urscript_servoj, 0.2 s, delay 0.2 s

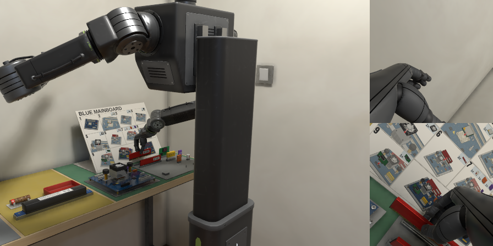R joints 21 37 -51 84 8 -43 55, 525 -226 873, 7 1 -100, 100 -1 7, 2, tips 13 31 104, 19 45 105, 5 45 105, -8 34 48, -18 35 43. L joints 53 45 -63 90 17 28 134, 582 72 1306, -12 -98 17, -96 7 -27, 81, tips 13 10 103, 18 -89 104, 3 -89 105, -11 -90 102, -24 -88 86. Torso joints 924. Base. Camera -622 763 1330, 64 -74 -21, -75 -66 2
servoj([0.3632, 0.6459, -0.8819, 1.4580, 0.1373, -0.7460, 0.9518]) # right
rq_move(249) # right
set_thumb([0.013, 0.031, 0.104]) # right
set_index([0.019, 0.045, 0.105]) # right
set_middle([0.005, 0.045, 0.105]) # right
set_ring([-0.008, 0.034, 0.048]) # right
set_little([-0.018, 0.035, 0.043]) # right
servoj([0.9290, 0.7858, -1.0915, 1.5640, 0.3012, 0.4846, 2.3380]) # left
rq_move(0) # left
set_thumb([0.013, 0.010, 0.103]) # left
set_index([0.018, -0.089, 0.104]) # left
set_middle([0.003, -0.089, 0.105]) # left
set_ring([-0.011, -0.090, 0.102]) # left
set_little([-0.024, -0.088, 0.086]) # left
set_torso([0.924])
set_base([0.000, 0.000, 0.0000])

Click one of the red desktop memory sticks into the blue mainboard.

servoj([0.3501, 0.4562, -0.9373, 1.5632, -0.0340, -0.9787, 1.0612]) # right
rq_move(254) # right
set_thumb([0.014, 0.045, 0.098]) # right
set_index([0.018, 0.038, 0.102]) # right
set_middle([0.005, 0.039, 0.102]) # right
set_ring([-0.008, 0.035, 0.047]) # right
set_little([-0.018, 0.034, 0.044]) # right
servoj([0.9305, 0.7866, -1.0916, 1.5654, 0.3013, 0.4825, 2.3391]) # left
set_base([0.000, 0.000, -0.0001])
